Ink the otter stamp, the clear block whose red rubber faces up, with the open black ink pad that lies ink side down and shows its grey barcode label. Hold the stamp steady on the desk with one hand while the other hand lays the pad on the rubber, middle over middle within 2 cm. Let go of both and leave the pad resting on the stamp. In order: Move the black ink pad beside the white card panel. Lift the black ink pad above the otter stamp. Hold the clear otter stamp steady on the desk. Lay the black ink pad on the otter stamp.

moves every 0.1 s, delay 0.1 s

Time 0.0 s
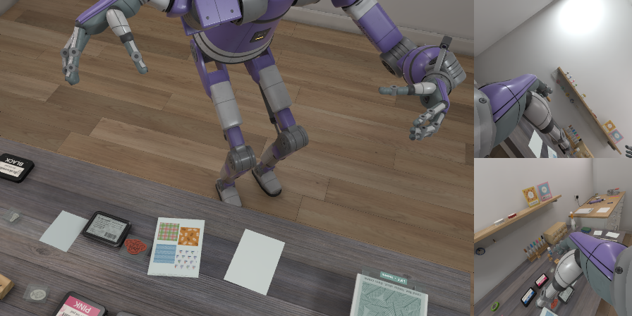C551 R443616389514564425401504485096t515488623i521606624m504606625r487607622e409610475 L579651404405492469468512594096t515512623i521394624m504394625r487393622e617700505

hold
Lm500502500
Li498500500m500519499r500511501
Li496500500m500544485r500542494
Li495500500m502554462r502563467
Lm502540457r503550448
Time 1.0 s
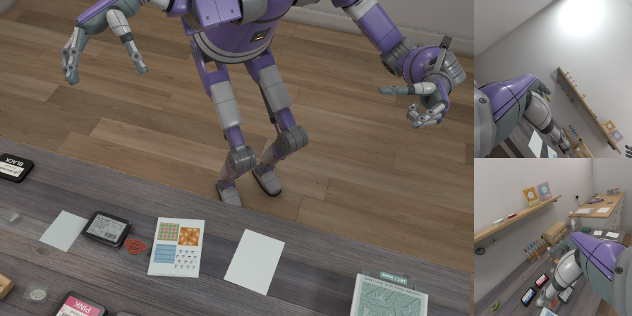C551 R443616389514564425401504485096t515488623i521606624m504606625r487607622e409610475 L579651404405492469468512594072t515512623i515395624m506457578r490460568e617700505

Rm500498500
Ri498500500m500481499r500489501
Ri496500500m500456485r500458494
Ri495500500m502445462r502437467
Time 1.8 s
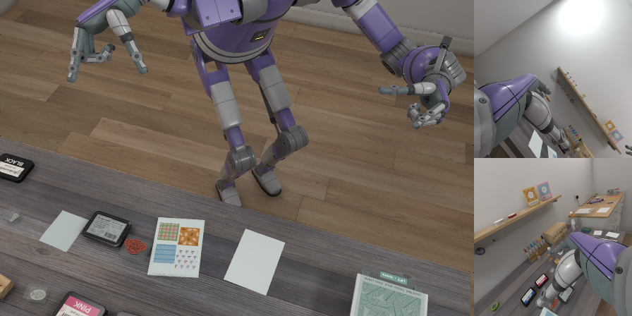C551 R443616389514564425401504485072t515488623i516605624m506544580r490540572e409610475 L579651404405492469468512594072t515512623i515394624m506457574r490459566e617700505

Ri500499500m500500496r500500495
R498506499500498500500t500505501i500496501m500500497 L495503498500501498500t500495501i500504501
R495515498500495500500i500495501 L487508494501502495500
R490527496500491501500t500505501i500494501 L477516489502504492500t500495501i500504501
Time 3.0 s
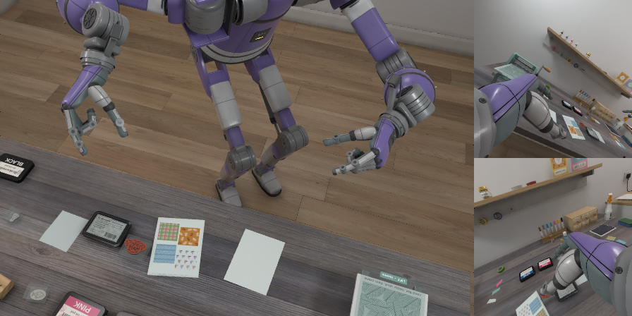C551 R433655382544566439418501442040t515508627i516583628m506544571r490540562e401632493 L546675389406533491495513599051t515499625i515408626m506457573r490460565e608695485

R482550492501484502500t500487498i500516498m500500504r500500504e499506503 L458528481503508485500
R483552491501483502500e499502494 L457529480502508484500
R484552491501483501500e499495485 L456529480502508484500
R484547492501484501500e498498481 L461527482502507486500
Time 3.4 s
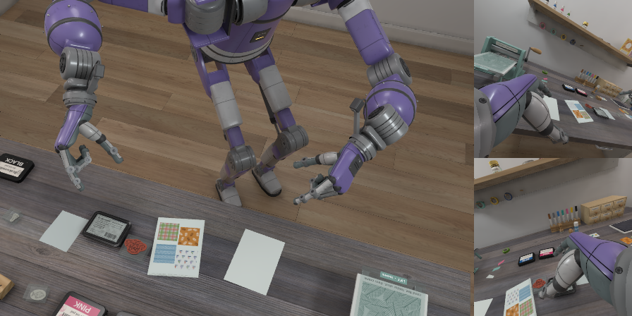C551 R426676379556568453435500424056t515499625i516596626m506543574r490540565e400634495 L529688382415553504510508599059t515504624i515403625m506457574r490460566e598689472

R485541492501487502500e496518482 L468523484502506487500
R486540491500487502500e494542487 L473522486502506488500e476477477
R488539489500486502500e496555486 L482517488502505490500e483474482
R490537487500486502500e500552481 L491512491501504492500e488478487
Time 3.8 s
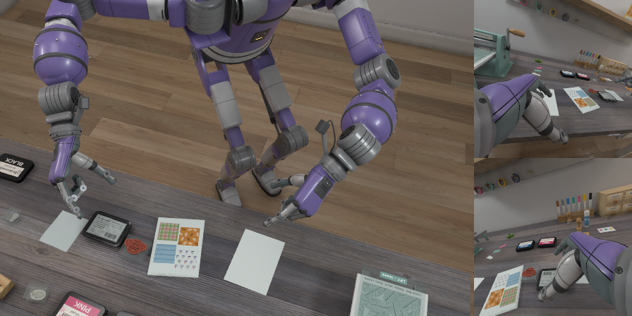C551 R421694376563569465452500412059t515497625i516597626m506544574r490540566e399641488 L516698376427567514521502598059t515504624i515403625m506457574r490460566e586681462

R494531487501489502500e502537479 L497506495500502495500e493489493
R497522489501492501500e503522481 L500502498500500498500e499496498
R499511494500496501500
R499503498
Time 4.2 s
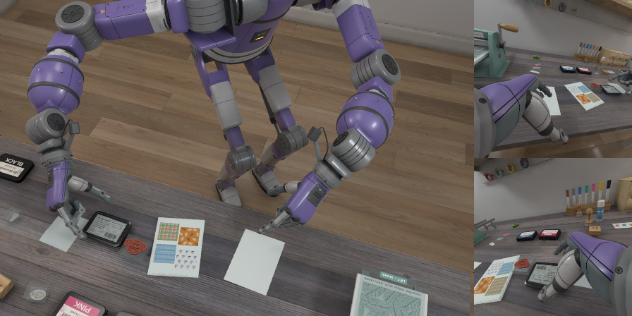C551 R418706372567570476465501406059t515497625i516597626m506544574r490540566e399658480 L515700374431571516523500597059t515504624i515403625m506457574r490460566e583675458

hold
hold
R500500500
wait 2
R504507498
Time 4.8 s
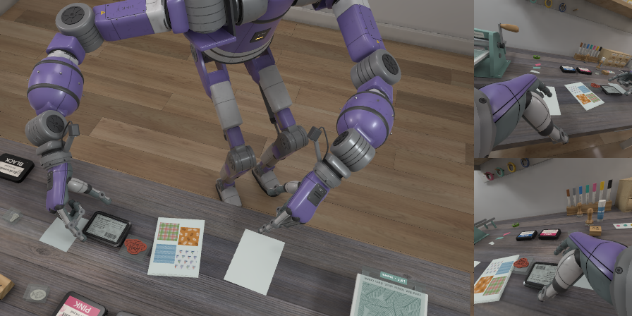C551 R418706371566571475465500406059t515497625i516597626m506544574r490540566e400659479 L515700374431571516523500597059t515504624i515403625m506457574r490460566e583675458

R507514497
R507516497
R504514498
R502508499
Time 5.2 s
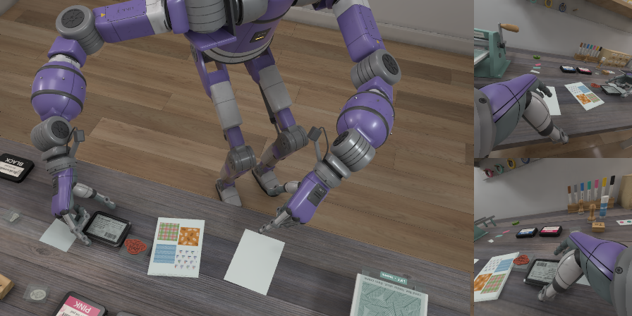C551 R421710370566571475465500406059t515497625i516597626m506544574r490540566e400660478 L515700374431571516523500597059t515504624i515403625m506457574r490460566e583675458

R501504499
hold
R500500500t500502500i500497500
Rt500507500i500492500
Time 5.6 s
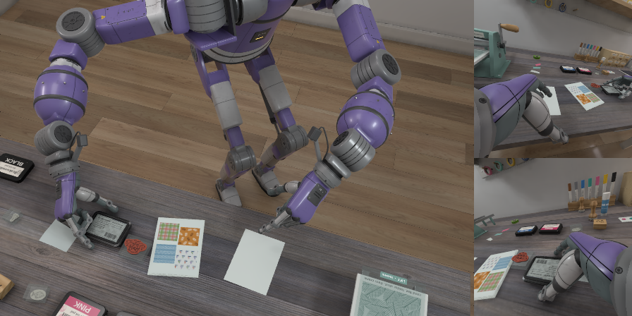C551 R421713370566571475465500406059t515497625i516597626m506544574r490540566e400660477 L515700374431571516523500597059t515504624i515403625m506457574r490460566e583675458

Rt500511500i500489500
Rt500510500i500489500
Ri499500500
Rt500502500i500497500m500500499r500500499
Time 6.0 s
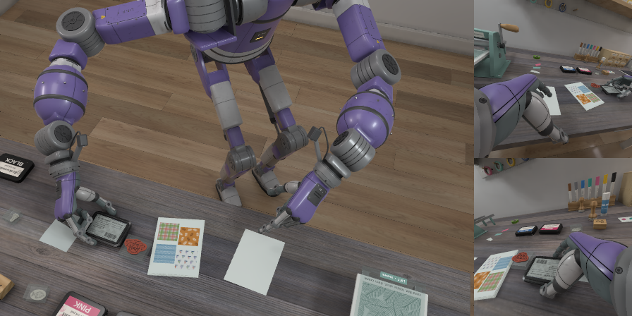C551 R421713370566571475465500406045t515506625i516587626m506544574r490540566e400660477 L515700374431571516523500597059t515504624i515403625m506457574r490460566e583675458

R500498500t500503500i500494500m500500497r500500497
R500491500t500504500i500492500
R500483500t500506500i500493500m500500497r500500497
R500479500m500500497r500500497
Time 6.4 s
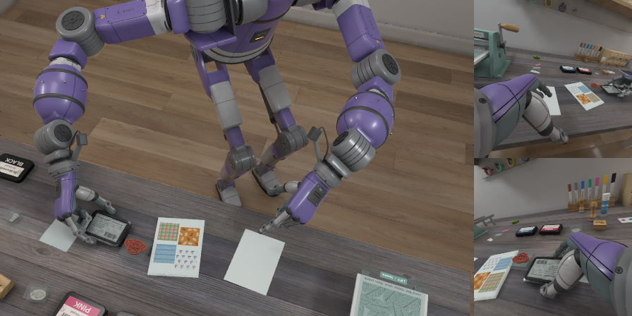C551 R421711370566571475465500406045t515506625i515586625m506544572r490540563e400660477 L515700374431571516523500597059t515504624i515403625m506457574r490460566e583675458

R500479500m500500497
R500486500m500500497r500501497
R500494500
Rm500501498
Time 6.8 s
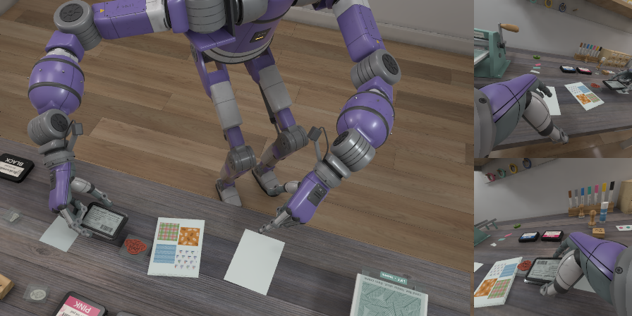C551 R421703370566571475465500406044t515506625i515586625m506544568r490540560e399656478 L515700374431571516523500597059t515504624i515403625m506457574r490460566e583675458

hold
hold
R510500501500499500500
R522500502500498500500
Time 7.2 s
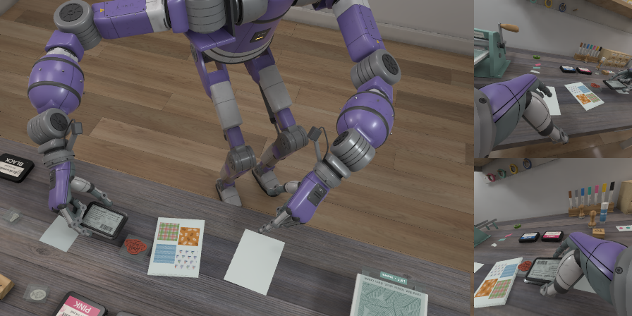C551 R421703370566571475465500406045t515506625i515586625m506545566r490541559e399656478 L515700374431571516523500597059t515504624i515403625m506457574r490460566e583675458

R537501502500498500500
R546501503500498500500e500485492
R553501504500497500500e501478486
R554501504500497500500e502478483
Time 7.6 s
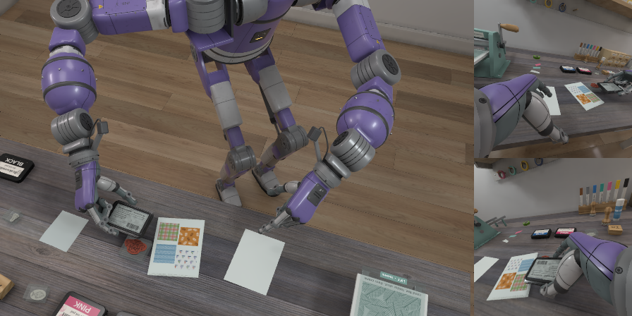C551 R437704371567571477468500405045t515506625i515586625m506545566r490541559e399651477 L515700374431571516523500597059t515504624i515403625m506457574r490460566e583675458

R554501504500496499500e503489481
R552501504500496499500e502506486
R552500504500497499500
R554501504500498500500
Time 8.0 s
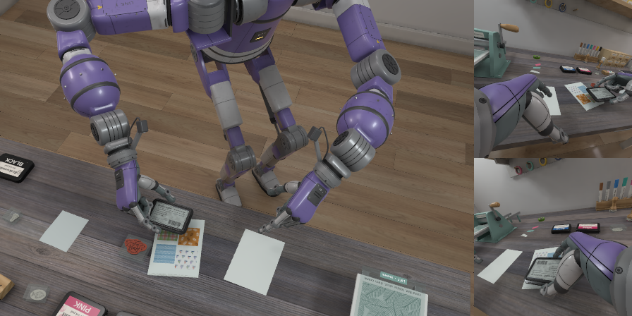C551 R459704373568571481473500404045t515506625i515586625m506545566r490541559e400647470 L515700374431571516523500597059t515504624i515403625m506457574r490460566e583675458

R555502503500497500500
R553503503500497500500
R542509503
R530516502500499500500
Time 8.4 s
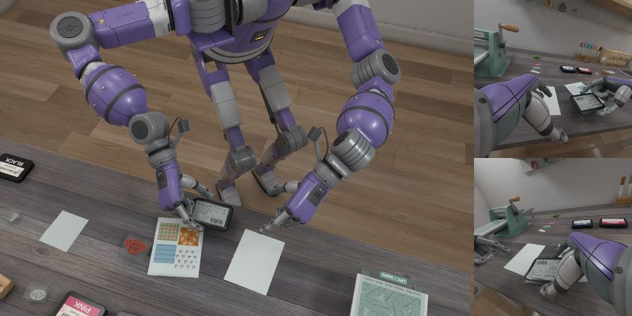C551 R482705375569571484477500403045t515506625i515586625m506545566r490541559e403652460 L515700374431571516523500597059t515504624i515403625m506457574r490460566e583675458

R517519501
R508516501
R503510501
R500504500
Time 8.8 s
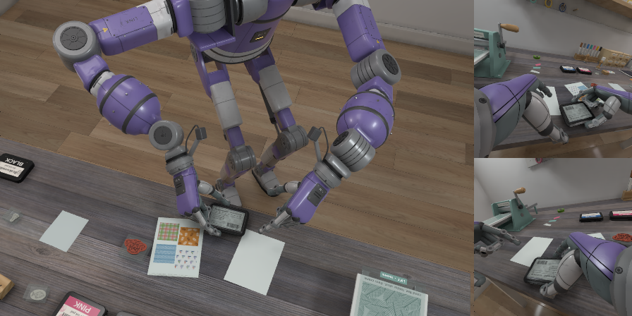C551 R489712376569571484478500403045t515506625i515586625m506545566r490541559e406653452 L515700374431571516523500597059t515504624i515403625m506457574r490460566e583675458

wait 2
Rt500506500i501494500m500500499r500501499
Rt500503500i501497500
Rt500499500i500501500m500500501r500499500
Rt500499500m500500501r500499501
Rt500498500i499502500
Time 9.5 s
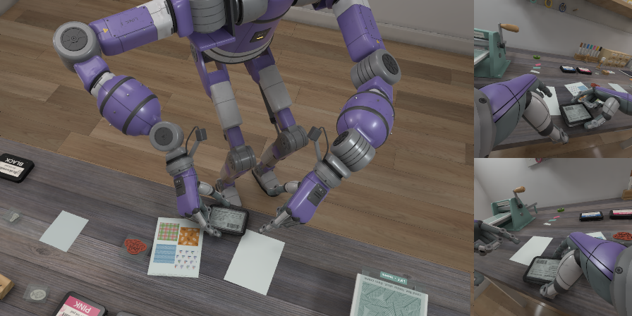C551 R488713376569571484478500403046t515505624i515587625m506545566r490541558e406653451 L515700374431571516523500597059t515504624i515403625m506457574r490460566e583675458

Rt500498500i500502500
Rt500496500i500504500
Rt500496500i500506500m500499503r500500503
Rm500499505r500499505
Rt500498500m500500505r500499505
Rt500498500i500501500m500500504r500500504
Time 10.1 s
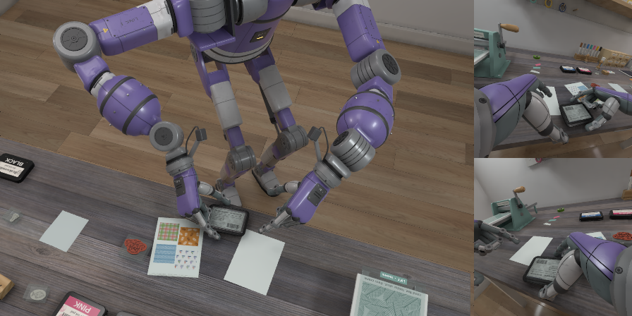C551 R488713376569571484478500403054t515500625i515594625m506544569r490541562e406653451 L515700374431571516523500597059t515504624i515403625m506457574r490460566e583675458

R498494500t500497500i500503500m500500503r500500502
R495485501
R488477501
R480473500500500499500t500501500i500499500m500500501r500500501
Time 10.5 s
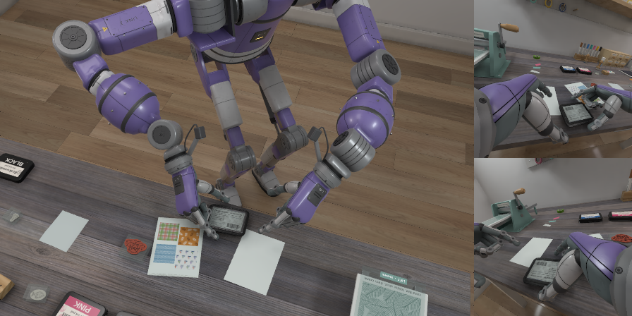C551 R487710376569571484477500403059t515497624i515597625m506544574r490540565e405653453 L515700374431571516523500597059t515504624i515403625m506457574r490460566e583675458

R469478497499501498500t500505500i500495500e490500528
R458488493499502497500e490498528
R451495491499502497500t500504500i500496500e493492523 L493501500e499500500
R448497490499502497500t500504500i500496500e495485518 L484503499e493495496
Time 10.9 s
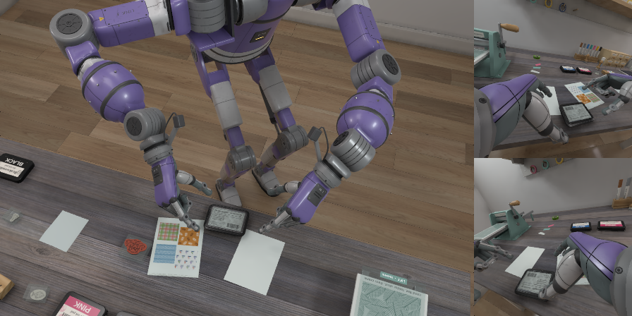C551 R475701375570569483476500403053t515501625i515593625m506544574r490540566e402652464 L515700374431571516523500597059t515504624i515403625m506457574r490460566e583675458

R451497490499503498500t500501500i500499500e497486512 L474506499e488492494
R453496490499503498500t500504500i500496500m500500499r500500499e498498512 L469507499e484489493
R454497490499503497500t500502500i500498500m500500499e498514513 L469509500e483492494
R452498490499502497500t500504500i500496500e499523512 L474510501500499500500e486494496
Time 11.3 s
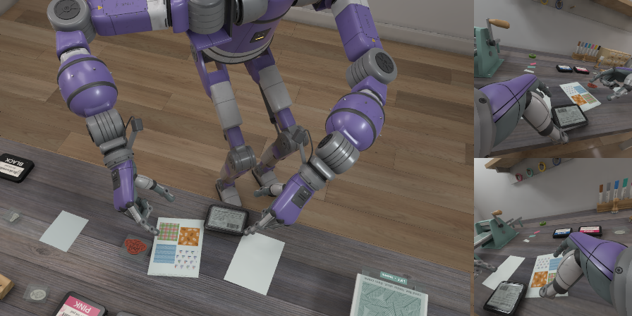C551 R455700370572566479472500404048t515504625i515590625m506544574r490540566e400648470 L505703374431571516523500597059t515504624i515403625m506457574r490460566e579672456

R455502489499502497500t500501500i500499500m500500501e501525505 L483510502e492497498
R461509486499502497500t500503500i500497500m500500501
R472515484t500499500i500501500r500500501 L499502500
R485518485500501499500t500499500
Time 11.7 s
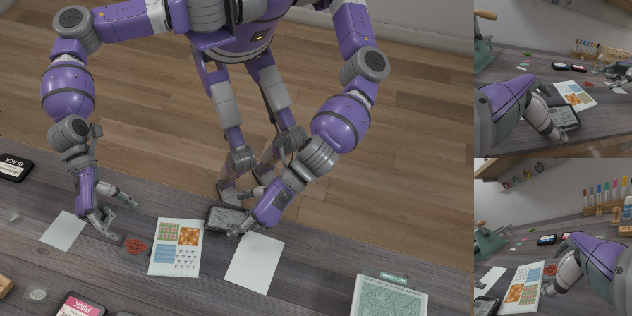C551 R436700365574562476469500405043t515507625i515586625m506544574r490540565e400658473 L498706374431571516522500597059t515504624i515403625m506457574r490460566e574671455

R495515489
R499509495
hold
hold
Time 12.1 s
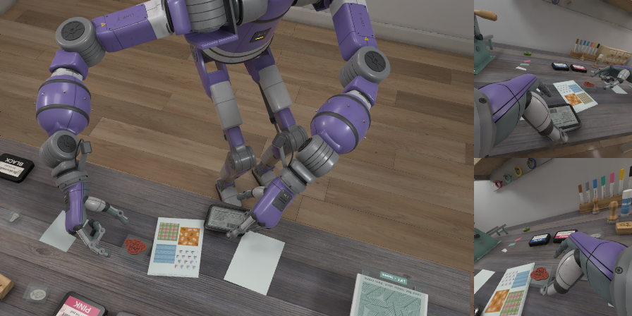C551 R432706360575561475469500405045t515506625i515588625m506544574r490540566e402661468 L498706374431571516522500597059t515504624i515403625m506457574r490460566e574671455

R500500500 L500500500
hold
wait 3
R505507498 L497507500
R510514496 L495514501e496501500
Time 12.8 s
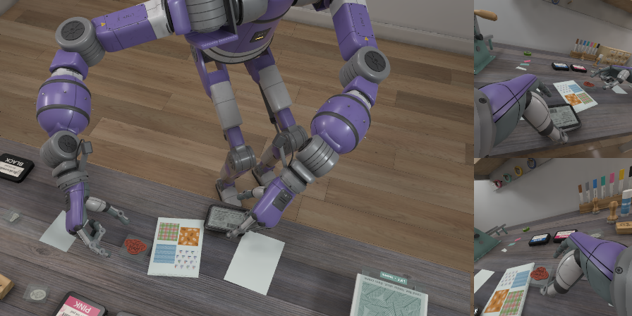C551 R432706360575562475468500405045t515506625i515588625m506544574r490540566e402661468 L498706374431571516522500597059t515504624i515403625m506457574r490460566e574671455

R511517496 L495517501
R508515497 L497514500
R504509499 L498509501
hold
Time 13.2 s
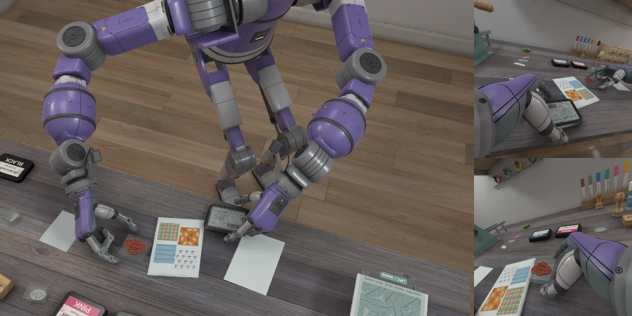C551 R436712359575562475468500405045t515506625i515588625m506544574r490540566e403663465 L496712374431571516522500597059t515504624i515403625m506457574r490460566e572672455

hold
R500500500t500502500i500498500 Lt500497500i500504500
Rt500507500i500492500 Lt500491500i500510500
Rt500511500i500489500 Lt500487500i500513500
Rt500510500i500489500 Lt500488500i500506500
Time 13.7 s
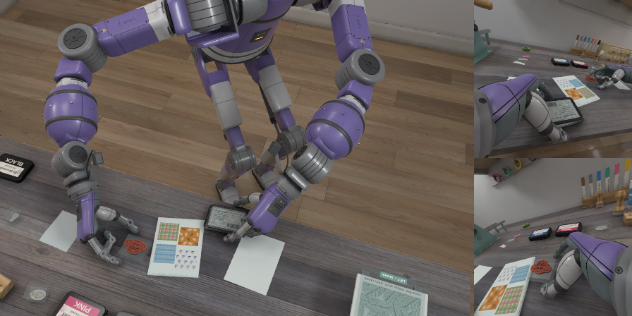C551 R436713359575562475468500405041t515508625i515585626m506544574r490540566e403664465 L496713374431571516522500597053t515500624i516408625m506457574r490460566e572673455

Rt500509500i500495500 Lt500499500
Rt500501499i501495499 Lt500497500i500506500m500500499r500500499
Rt501512498i502484497m500500497r500500497 Lt500495500i500510500m500500497r500500497
Rt502523495i503474494
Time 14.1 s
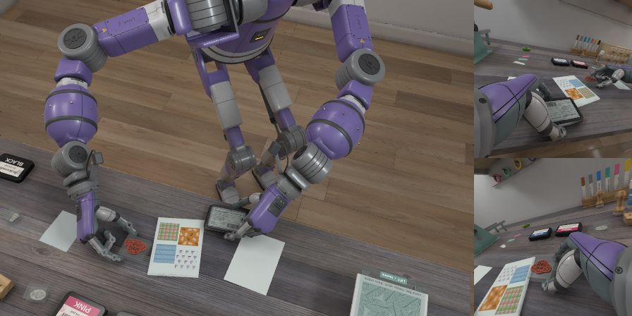C551 R436713359575562475468500405031t515515625i515578626m506544574r490540566e403664465 L496713374431571516522500597045t515494624i515413625m506457574r490460566e572673455

R500499500t502528494i503473493m500500497r500500497 L500498500t500492500m500500497r500500497
R500495500t502530493i503472492m500500497r500500497 L500491500m500500497r500500497
R500491500t502530493m500500497r500500497 L500482500m500500497r500500497
R500489500m500500497r500500497 L500478500m500500497r500500497
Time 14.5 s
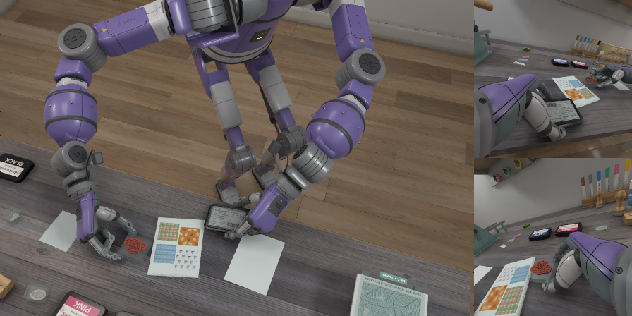C551 R436712359575562475468500405029t515515624i515575625m506544571r490540563e403664465 L496711374431571516522500597044t515495624i515414625m506457570r490460562e572672455

R500489500m500500497r500501497 L500479500
R500493500 L500487500m500500497r500499498
R500496500m500500497r500501497 L500494500
hold
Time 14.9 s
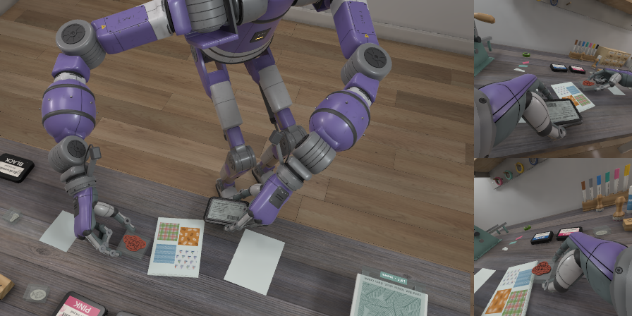C551 R436708359575562475468500405029t515515624i514575625m506544567r490541559e402661466 L496703374431571516522500597044t515495624i515414625m506456567r490460559e575668454

Rm500500497r500501498
hold
hold
R508500503499501500500m500501499r500501499 L506499499e505495500
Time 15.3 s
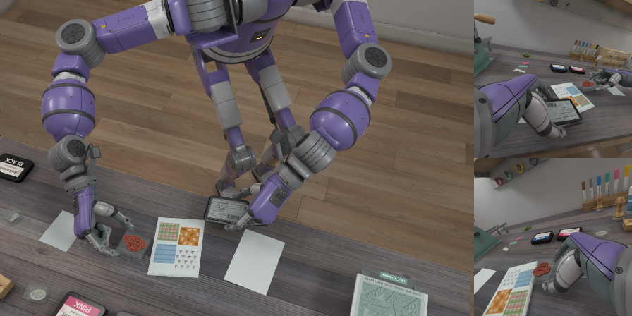C551 R436708359575562475468500405029t515515624i514575625m506544563r490542556e402661466 L496703374431571516522500597044t515495624i515414625m506457565r490459558e575668454

R517500506 L513497497e509492500
R523500509500502500500 L519495496
R525500509e498484499 L519495496
R526500509500501500500e498479496 L519495496
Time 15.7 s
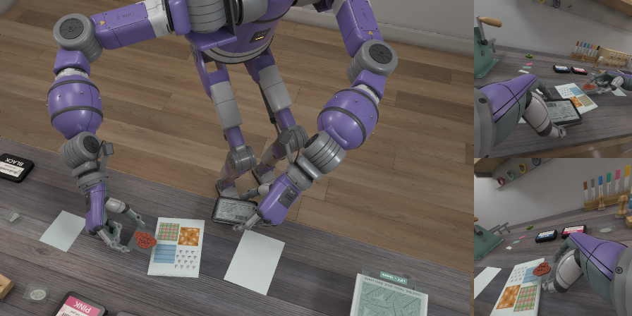C551 R443708361574562473466500406030t515515624i514575625m506545563r490543555e401658467 L501702373431571516522500597044t515495624i515414625m506457565r490459558e578666454

R518498507500502500500 L514496496
R514499506e502469488 L508498498e502499499
R513500505500500499500e504472486 L504499499500501500500e501499501
R513501505e505477486 L504499499e500499499
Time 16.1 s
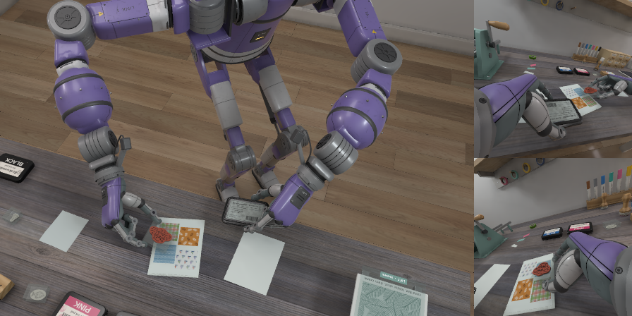C551 R450708364573562472465499406030t515515624i514575625m506545563r490543555e401647464 L506701372431571516523500597044t515495624i515414625m506457565r490459558e580665454

R511501504e506479487 L503499499e500500500
R510502504 L503499499
R510501503501501500500 L503500500
R510500503 L503500500
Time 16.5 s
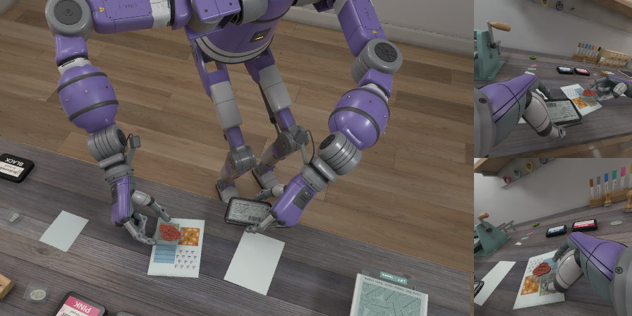C551 R455708366574561472465500406030t515515624i514575625m506545563r490543555e404639459 L508700372431571516523500597044t515495624i515414625m506457565r490459558e580665454

R509500504 L503499499
R509500504 L504499499
R518500507500501500500 L503499499
R534500512499502500500
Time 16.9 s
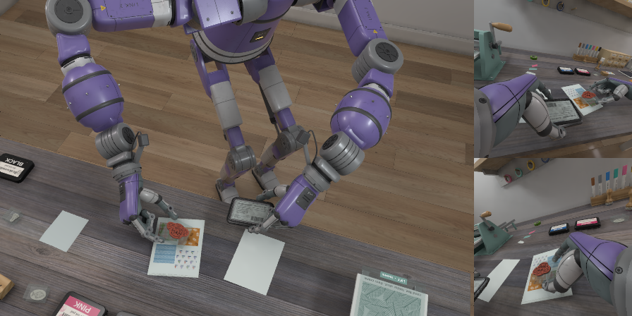C551 R459708367574561472464500407030t515515624i514575625m506545563r490543555e405636456 L509700371431571516523500597044t515495624i515414625m506457565r490459558e581665454

R544501516500503500500e511491480
R547502517500503500500t501530493i505471492e512494477
R542504516501502500500e513501477
R537508514501502500500e513504476
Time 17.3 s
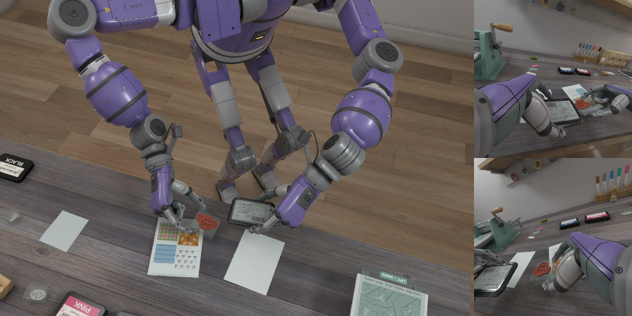C551 R477708374572561468460500408030t514515624i515575625m506545563r490543555e409632449 L509700371431571516523500597044t515495624i515414625m506457565r490459558e581665454

R526510509e512507479
R515511505e507508486
R505509502e503508494
Re501504498
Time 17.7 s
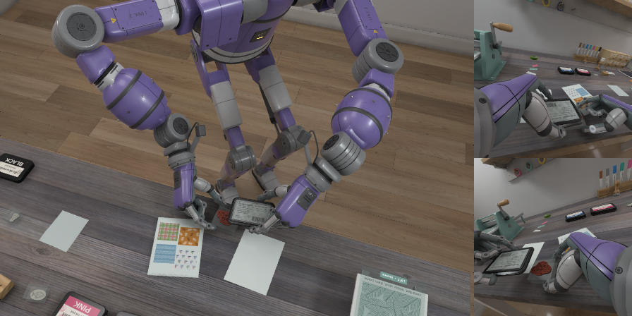C551 R486712377572562468459500409030t514515624i516575625m506545563r490543555e414634441 L509700371431571516523500597044t515495624i515414625m506457565r490459558e581665454

hold
hold
R500501500t503530493i502472492
L496501501
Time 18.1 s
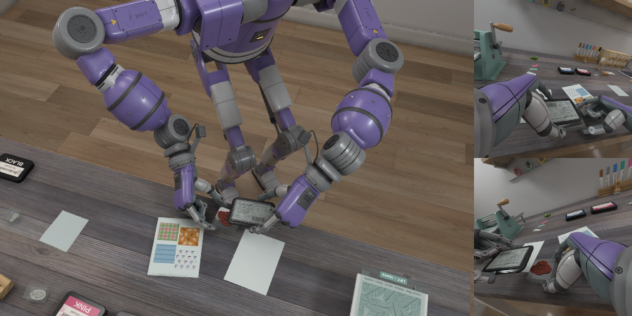C551 R486713377572561468459500409030t515515624i516575625m506545563r490543555e414635440 L509700371431571516523500597044t515495624i515414625m506457565r490459558e581665454

L488505503500499500500
L480510505
R500501500500500500500 L474514507500498500500
L476516506
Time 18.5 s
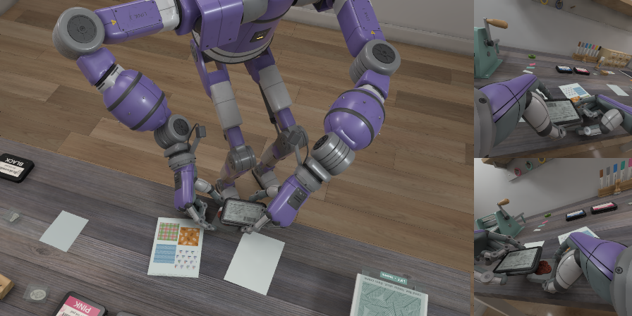C551 R486713377572561468459500409030t515515624i515575625m506545563r490543555e414635441 L504703373431571516522500598044t515495624i515414625m506457565r490459558e579666454

L485514504
L495511501
L499505500
hold
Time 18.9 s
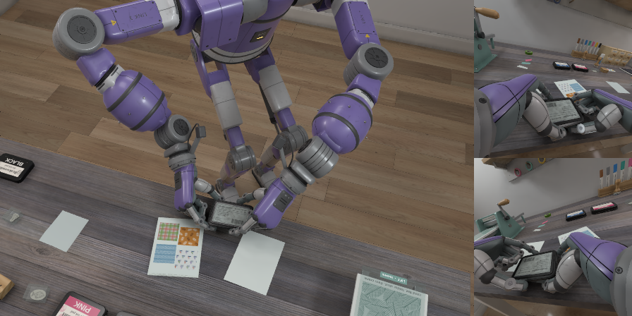C551 R486713377572561468459500409030t515515624i515575625m506545563r490543555e414636441 L498708374431571515521500598044t515495624i515414625m506457565r490459558e576668454

hold
L500501500t500494500i500506500m500499500r500499500
Lt500498500i500502500
Lt500501500i500499500m500501500r500501500
Lt500501500i500499500m500501500r500501500
Lt500502500i500498500
Lt500502500i500498500
Lt500505500i500494500m500500501r500500501
Lt500505500i500493500m500500505r500500504
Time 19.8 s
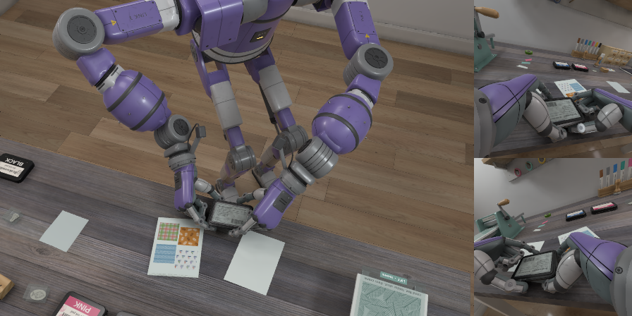C551 R486713377572561468459500409030t515515624i515575625m506545563r490543555e414636441 L498708374431571515521500598049t515497624i515411625m506457565r490459558e576668454

Lt500503500m500500506r500501506
Lm500500506
L500499500t499501500r500500503
L502493499t500503500i500498500m500500502r500500502
